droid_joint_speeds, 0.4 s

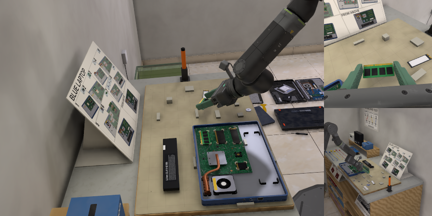R joints -35 41 96 78 -32 126, 588 210 83, 83 -5 -55, -5 -100 2, 66. Torso joints 473. Base. Camera 226 1138 724, 42 -72 -55, -89 -44 -10

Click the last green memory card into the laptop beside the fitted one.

[-0.35, -0.10, 0.25, -0.62, 0.31, 0.40, 0.49, 0.000, 0.000, 0.000, 0.000]
